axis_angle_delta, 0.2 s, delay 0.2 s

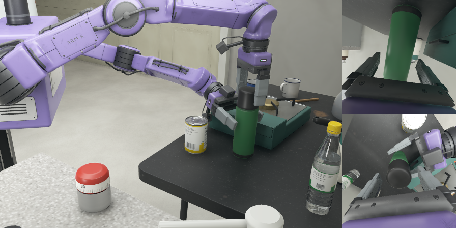R 664 -178 794, 0 -1 -100, -12 99 -1, 94. L 661 -173 717, 42 -86 -28, 90 44 -1, 94. Camera 312 -1014 1118, 14 91 -40, 99 -15 0

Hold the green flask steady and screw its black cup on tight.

right position: -1.5 -0.2 5.4; rotation: 0.18 -0.35 -0.92 0.2
left position: -2.2 4.7 1.5; rotation: -0.03 -0.09 1.00 0.2
